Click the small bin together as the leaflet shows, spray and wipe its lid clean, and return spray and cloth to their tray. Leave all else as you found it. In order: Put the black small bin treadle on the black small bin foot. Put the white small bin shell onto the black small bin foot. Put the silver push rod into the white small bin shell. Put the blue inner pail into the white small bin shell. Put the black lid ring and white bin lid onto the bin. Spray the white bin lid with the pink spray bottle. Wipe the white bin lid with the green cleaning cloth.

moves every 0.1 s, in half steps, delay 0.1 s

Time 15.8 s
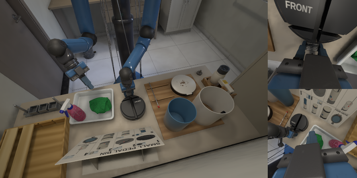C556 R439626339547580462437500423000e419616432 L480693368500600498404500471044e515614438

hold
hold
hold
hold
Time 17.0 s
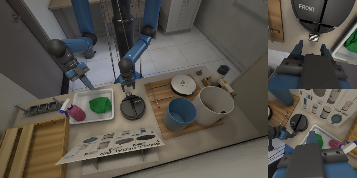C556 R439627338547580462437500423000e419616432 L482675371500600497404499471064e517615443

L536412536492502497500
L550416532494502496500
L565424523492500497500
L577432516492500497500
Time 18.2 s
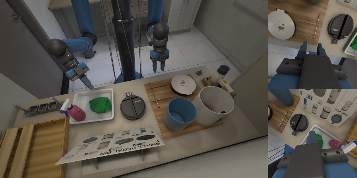C556 R439627338547580462437500423000e419616432 L533639378505597477404499473038e528618462

L606494477493500494500
L606496477493500494500
L606498477492500497500
L607498474492500497500
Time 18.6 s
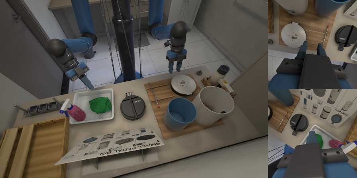C556 R439627338547580462437500423000e419616432 L556638373507596472404499474038e530618458

L606500472492500497500
L605500470492500497500
L604500469492500497500
L603502467494500496500
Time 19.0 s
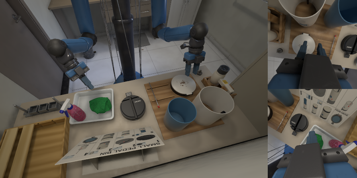C556 R439627338547580462437500423000e419616432 L579638367508594466403499474038e536617450

L602502463493502494500
L600500459491502495500
L599502456490500498500
L597502452490500498500
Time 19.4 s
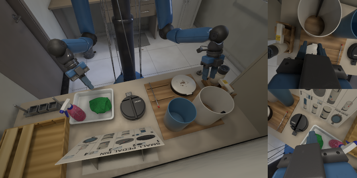C556 R439627338547580462437500423000e419616432 L601638358509592461403500475038e547613440

L593504443491500495500
L584506434491500495500
L564506427489500496500
L542506428490500498500
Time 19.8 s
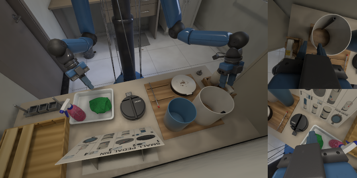C556 R439627338547580462437500423000e419616432 L620640345511589455403500476038e559606430

L521506440495500498500
L504504456497500497500
L499502478
L499500494
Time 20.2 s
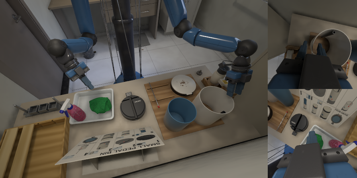C556 R439627338547580462437500423000e419616432 L624641333512587452403500476038e565599422

hold
hold
L499514498
L498530496498500501500
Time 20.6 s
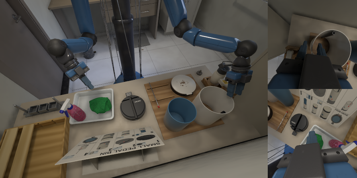C556 R439627339547580462437500423000e419616432 L624641333512587451403500476038e565599421

L498538496
L500538500
L498532501
L498524501500500500462
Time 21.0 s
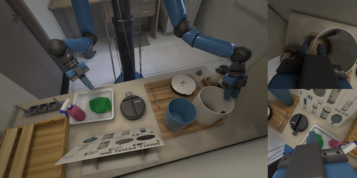C556 R439627338547580462437500423000e419616432 L623650332512586451403500476038e564599422

L500514500
hold
L500500500
hold
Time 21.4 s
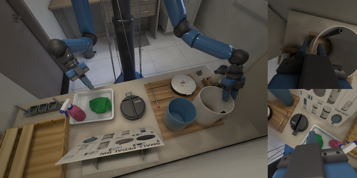C556 R439627338547580462437500423000e419616432 L623652332512586451403500476033e564599422

hold
hold
hold
hold
L501478502
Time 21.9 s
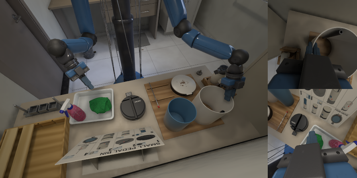C556 R439627338547580462437500423000e419616432 L623653332511586451403499476007e564599422

L499454503
L491436509
L479432522
L460446542498498501500
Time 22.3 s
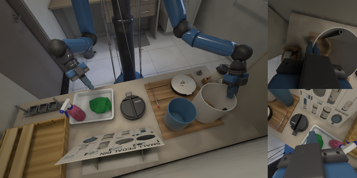C556 R439627338547580462437500423000e419616432 L623644333512587451403500476007e564600422

L442466561
L430478569500498500500
L425482571
L422484570499498503500
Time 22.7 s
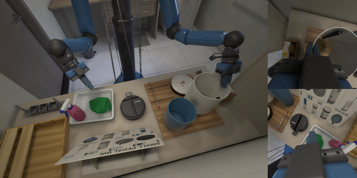C556 R439627338547580462437500423000e419616432 L611636345513586451403501475007e554609432

L420486567499498503500
L416488562501498502500
L412488557501498502500
L406490544499498503500
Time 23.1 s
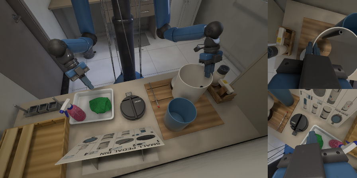C556 R439627338547580462437500423000e419616432 L594632360514586452404501473007e542616446

L401494529499498503500
L398500508
L397504489498498501500
L398508478
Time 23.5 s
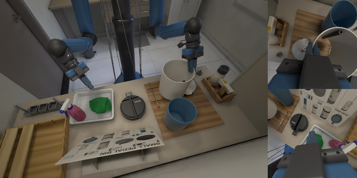C556 R439627339547580462437500423000e419616432 L572631366515586452404501472007e531618457

L400510473501500502500
L402510467502500504500
L403510465499498503500
L403510465
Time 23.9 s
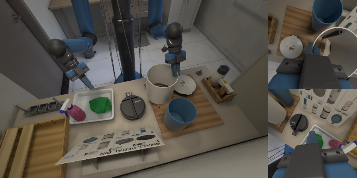C556 R439627338547580462437500423000e419616432 L550634360516586452405501470007e529618459

L402510463499500503500
L404510462
L408510460499500503500
L415510462499498503500
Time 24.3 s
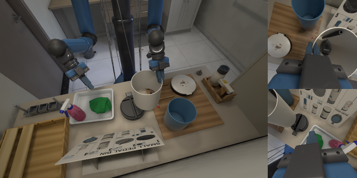C556 R439627338547580462437500423000e419616432 L528636352517586452405501469007e527618453

L424508466
L443506475
L462502484
L481500493
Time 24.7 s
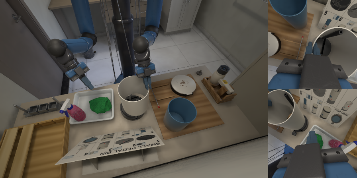C556 R439627338547580462437500423000e419616432 L512639344517586452405501467007e522616445

hold
L501498502499500503500
hold
R502500499 L498498501
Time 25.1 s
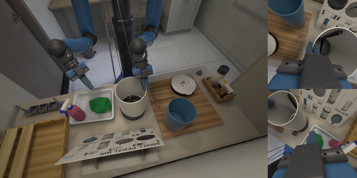C556 R439627338547580462437500423000e419616432 L509639343517586452405500468007e522616443

R512500497501506502500 L498500501500500504500
R524500496503514503500 L499506503498498505500
R541500493505524502500 L499512503
R552502490506530504500 L499518503499500503500
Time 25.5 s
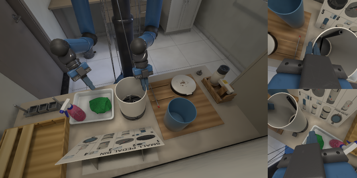C556 R442627338544581460433500426000e420616432 L509640343515586452406498467007e522616444

R557502490506530504500 L501520502
R559502489506532504500 L501518502
R559502489507532506500 L500510500
R557502490507532506500
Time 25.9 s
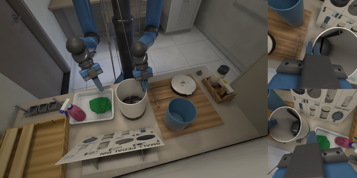C556 R454627335531584455417501444000e424616431 L509645344515586452406498467007e522616446

R552500490506530504500
R549502491505526502500
R539512494505520502500
R525522497505516502500
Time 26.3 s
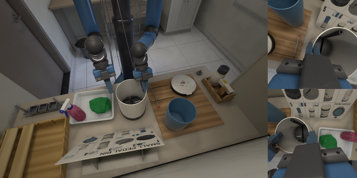C556 R466628333518587454406500465000e431614426 L509645344515586452406498467007e522616446

R513528499
R504528498500502500500
R501518502
hold
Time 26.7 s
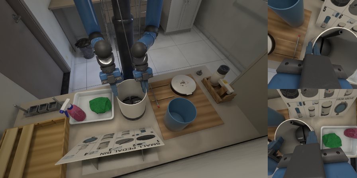C556 R470634332513588455404500472000e433613426 L509645344515586452406498467007e522616446

hold
hold
R500506500
R499514498
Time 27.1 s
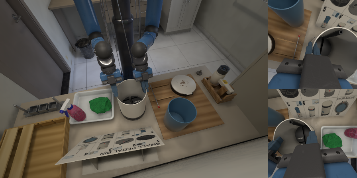C556 R470635332513588455404500472000e433613426 L509645344515586452406498467007e522616446

R498520501500502500500 L498504501
R498520501 L498512501
R501526502 L500518500
R502532499 L500524500
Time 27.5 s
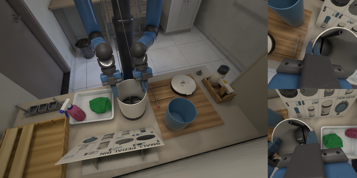C556 R470637332513588454404500472000e432614427 L509645344515586451406498467007e522616446

R502532499 L501526497
L500524500
R501524502 L500518500
R501516502 L500508500
